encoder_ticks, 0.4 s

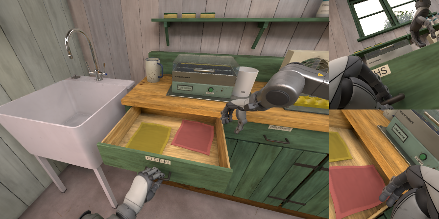R joints 5 98 6 118 -97 64 -146, 490 -410 893, 0 0 -100, 100 0 0, 50, tips 13 18 134, 25 84 135, 6 84 135, -11 85 131. L joints 2 20 -36 125 -164 20 -166, 439 -94 742, 50 -67 -54, -50 28 -82, 2, tips 17 -41 134, 23 -61 136, 7 -56 135, -12 -53 131. Torso joints 535. Camera 140 -27 1255, 81 -23 -54, -28 -96 0
2106,3165,2113,3392,939,2773,387,50,13,18,134,25,84,135,6,84,135,-11,85,131,2075,2274,1635,3473,186,2278,156,2,17,-41,134,23,-61,136,7,-56,135,-12,-53,131,535

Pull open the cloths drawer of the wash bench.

2112,3165,2108,3391,939,2773,387,50,13,18,134,25,84,135,6,84,135,-11,85,131,2071,2274,1635,3479,186,2280,155,12,16,-35,133,24,-68,135,7,-66,134,-12,-60,131,535
